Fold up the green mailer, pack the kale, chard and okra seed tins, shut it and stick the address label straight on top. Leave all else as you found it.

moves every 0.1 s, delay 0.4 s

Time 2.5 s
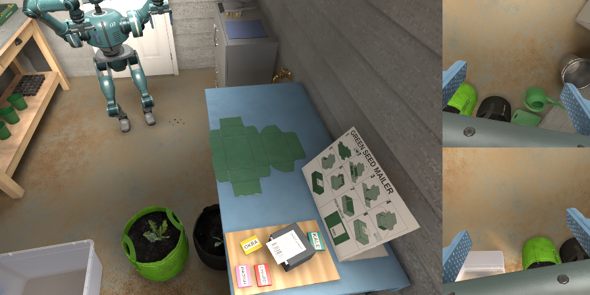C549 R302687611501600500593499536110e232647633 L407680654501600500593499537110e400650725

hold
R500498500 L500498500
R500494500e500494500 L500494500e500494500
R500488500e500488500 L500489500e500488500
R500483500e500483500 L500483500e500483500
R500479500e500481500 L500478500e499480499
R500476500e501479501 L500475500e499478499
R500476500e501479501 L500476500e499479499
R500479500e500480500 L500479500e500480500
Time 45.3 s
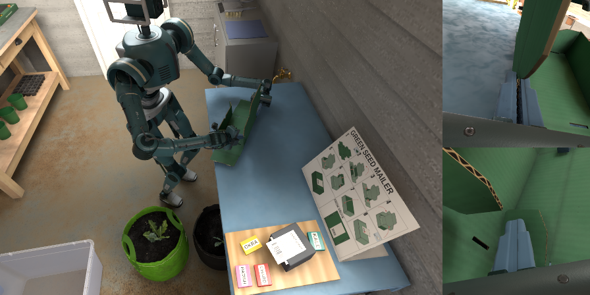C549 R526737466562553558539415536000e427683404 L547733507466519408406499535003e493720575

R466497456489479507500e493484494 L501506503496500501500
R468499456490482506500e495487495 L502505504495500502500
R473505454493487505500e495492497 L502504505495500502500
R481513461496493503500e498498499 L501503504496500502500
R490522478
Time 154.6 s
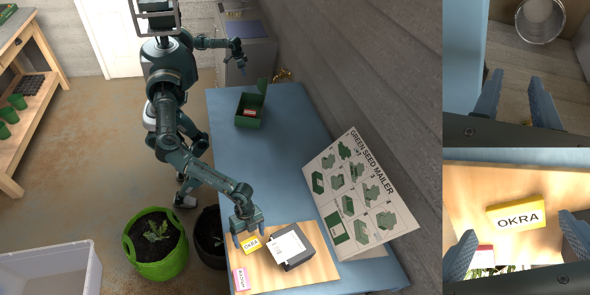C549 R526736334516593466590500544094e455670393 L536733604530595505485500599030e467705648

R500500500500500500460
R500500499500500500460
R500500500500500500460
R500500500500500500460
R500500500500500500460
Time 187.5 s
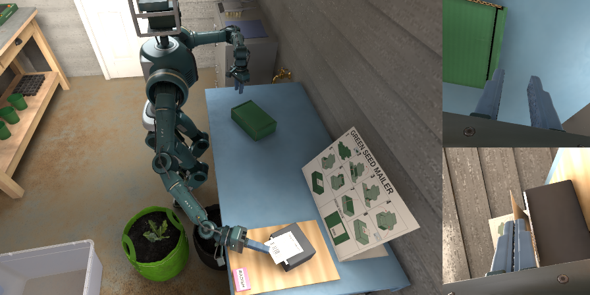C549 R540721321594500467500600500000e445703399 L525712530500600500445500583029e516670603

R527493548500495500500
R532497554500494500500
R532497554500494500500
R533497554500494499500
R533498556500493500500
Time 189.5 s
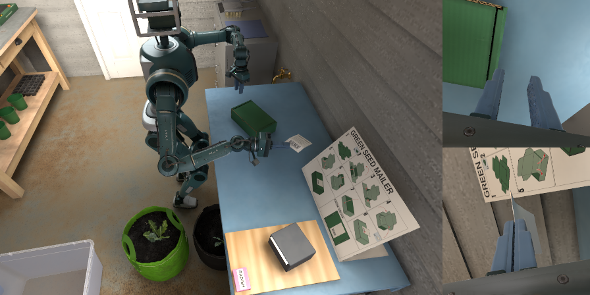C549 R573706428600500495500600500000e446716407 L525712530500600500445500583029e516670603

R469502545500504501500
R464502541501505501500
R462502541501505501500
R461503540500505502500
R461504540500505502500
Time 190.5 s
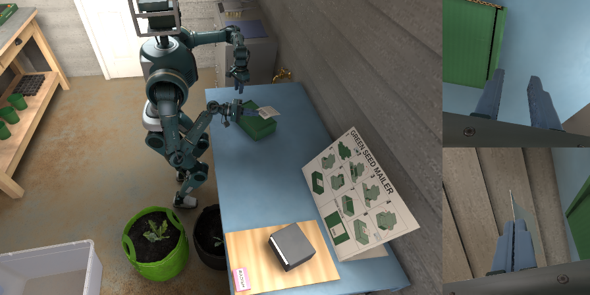C549 R543708481599504484496600501000e444742441 L525712530500600500445500583029e516670603

hold
R500501501 L500500500
hold
R500502500 L502501498
R498507500 L513504489
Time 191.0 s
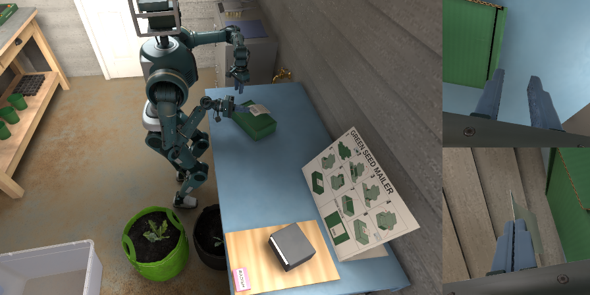C549 R536713491598505481495600501000e436746453 L525712530500600500445500583029e516670603

R497513500500498500500e494497489 L524507479
R497516500e493496486 L529508474
R496516499500498500500 L530509473501500499500
R497514500 L530509474
R498513499 L529509475
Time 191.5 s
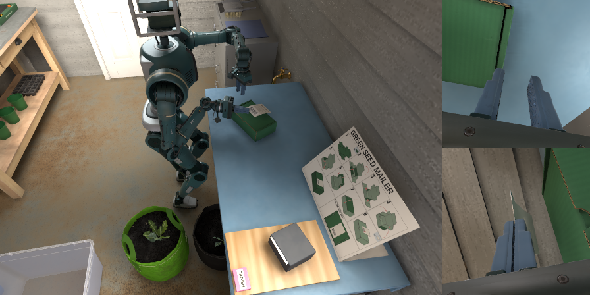C549 R535716491598505481495600501000e435746453 L529713527500600500445500583029e516670601

R498513499e498498494 L528510475500500499500
R499511499e501498491 L527512474500500498500
R500506500e502498494 L526516473
R500502500 L523518475
L513516485
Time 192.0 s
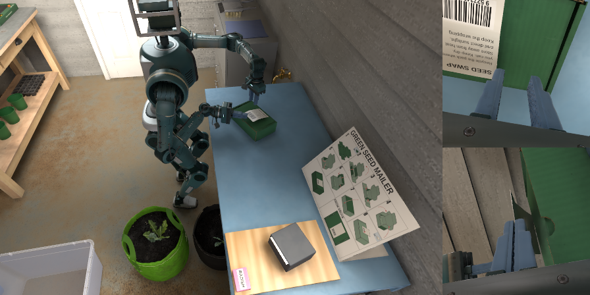C549 R534723491599505484495600501000e431744447 L544718515500600501444499583029e518671583

L505513495
L501512500
R500500500500500500512 L500512500
L500509500
hold
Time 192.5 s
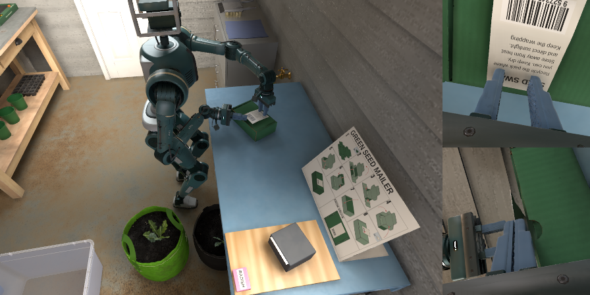C549 R533726491599505484495600501000e432743445 L556726502501600502444499583029e516674565

hold
hold
hold
R500503499
R495503495
R491502491
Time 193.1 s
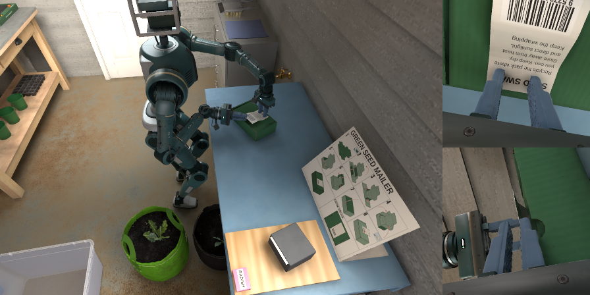C549 R533725491599504484496600501011e432743445 L556728503503600502444500583029e516675565

R490500488
R493497486
R500493483
R507490478500500500507 L500507500
R513488473 L500498500
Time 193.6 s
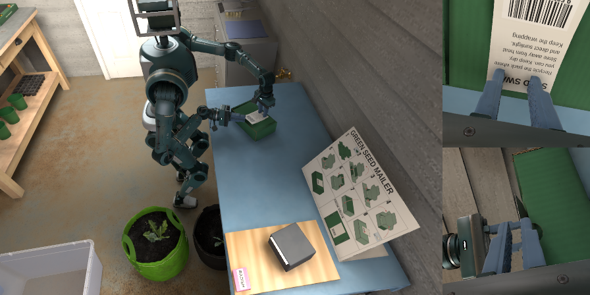C549 R530726488599505484495600501012e430742442 L556728503503600502444500583029e516675565

R518487468500500500509 L498490499
R521489464 L489489493e501491500
R522493461500500500504 L480496487e500495496
R523496460 L485504490
R523497459499500500504 L495509496
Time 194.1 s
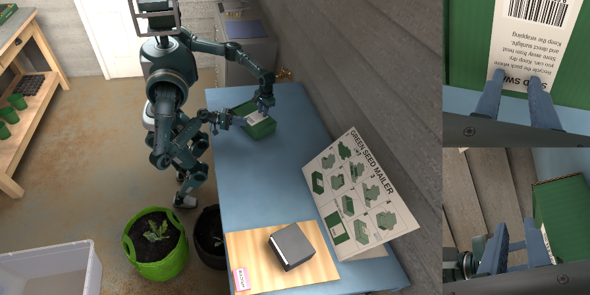C549 R533721476599505484495600501022e429737433 L556727502502600502444500583029e516675565

R523497460 L500512500
R522496462e507475476 L500512500
R513497477e505484485 L500508500
R505500492e502495495 L500507500
Re500501500 L500498500
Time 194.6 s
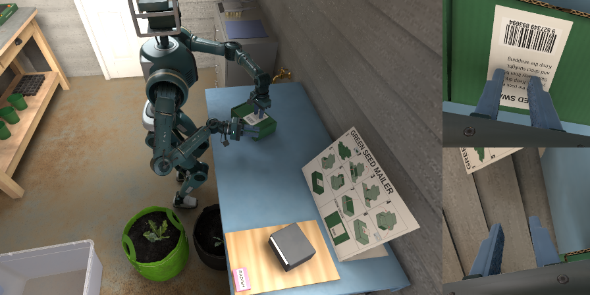C549 R545718456599505484495600501030e434726416 L550727499502600501444500583029e516674564

L498490499
L489489493
L480496488
L485504490
L495509496
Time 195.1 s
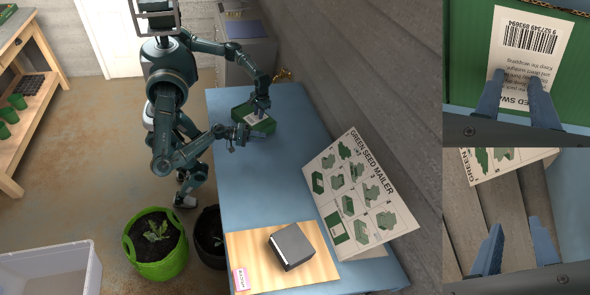C549 R551717445599505484495600500030e437719410 L550728499502600502444499583029e516675564

L499512500
L500512500
L500508500
L500506500
L500498500
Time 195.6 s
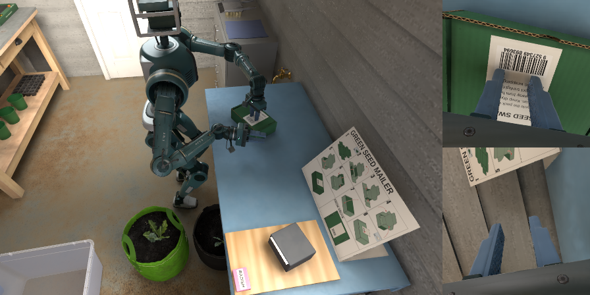C549 R551717445599505484495600500030e437720410 L544728495502600501444500583029e515675563

L498489499
L489489493
L481496488
L485505490
L495509496
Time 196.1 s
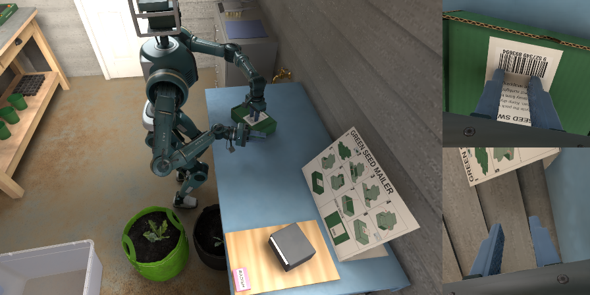C549 R551717445599505483495600501030e437720410 L544728495502600502444500583029e515676562

L499511499e500501499
L500511500e500501500
L500508500e500503500
L500506500e500503500
L500499500
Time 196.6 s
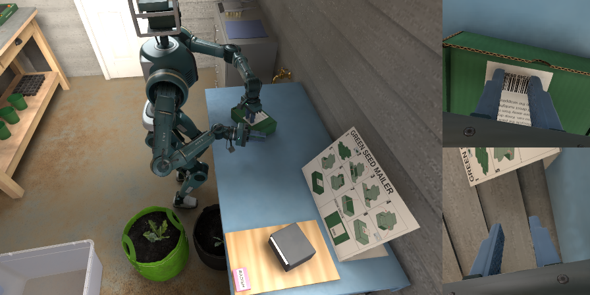C549 R551717445599505483495600500030e437720410 L539728491502600501444500583029e515676561

L500490501
L500476507
L499468514
L495467521
L490468526500500501500
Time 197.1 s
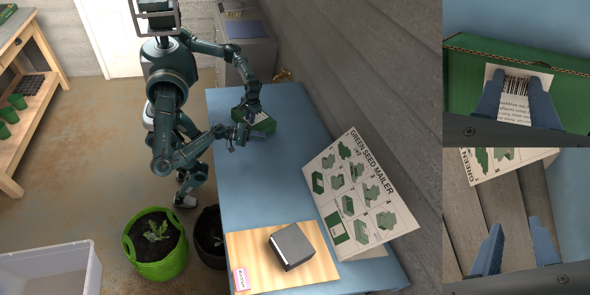C549 R551717445599505483495600500030e437720410 L539728491502600502444500583029e515675560

L484471530
L478474532500500501500
L476475533e502483535
L478477531500500502500e499475534
L486487520
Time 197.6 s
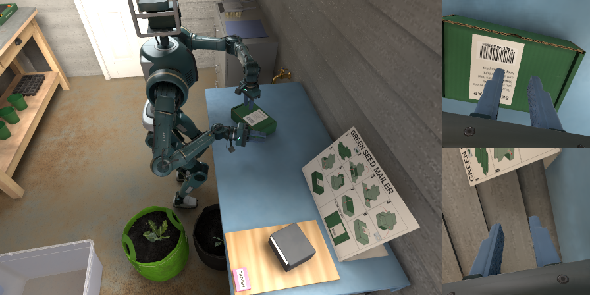C549 R551717445599505484495600500030e437720410 L535711501502600501444500583029e517669570

L495496507
hold
hold
hold
hold
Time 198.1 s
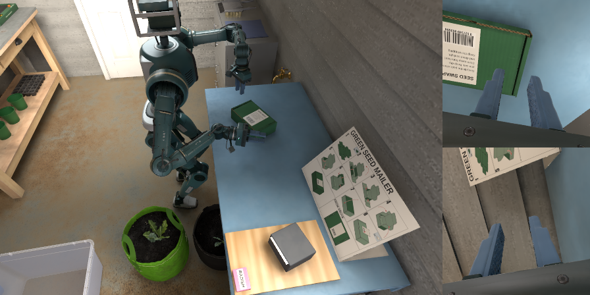C549 R551717445599505484495600500030e436720410 L525701515500600500444500583029e518660587

hold
hold
hold
hold
hold
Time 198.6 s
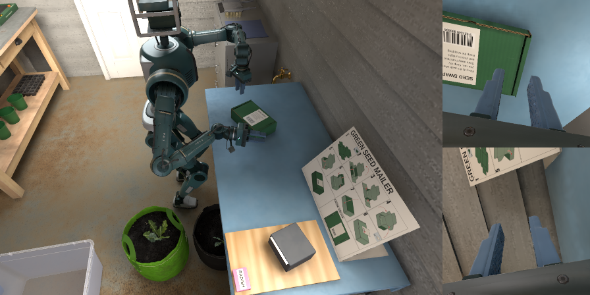C549 R551717445599505484495600500030e437720410 L525701515500600500444500583029e518660587

hold
hold
hold
hold
hold
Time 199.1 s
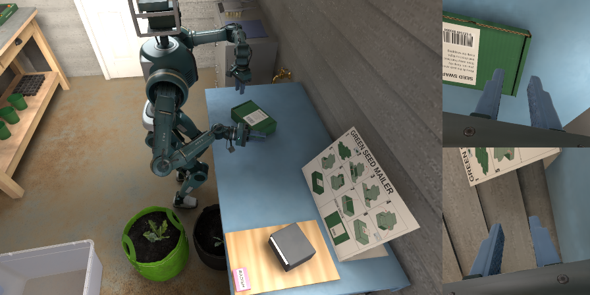C549 R551717445599505483495600500030e437720410 L525701514500600500444500583029e518660587

done
